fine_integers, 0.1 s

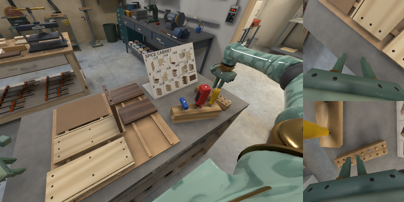R 401 -657 991, 0 1 -100, 100 -6 0, 18. L 486 328 953, 37 -2 -93, -85 -41 -33, 45. Base. Head -30 45. Camera 119 -41 1428, 61 -35 -71, -50 -87 0
40082,-65728,99107,-22857,-21421,-51,1755,48648,32811,95281,-24403,15854,-4899,4475,0,0,0,-5247,7857

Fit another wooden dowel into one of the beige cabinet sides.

40321,-67575,95356,-22650,-21791,46,1755,48667,32815,95248,-24405,15854,-4893,4475,2,-5,-3,-5219,7853
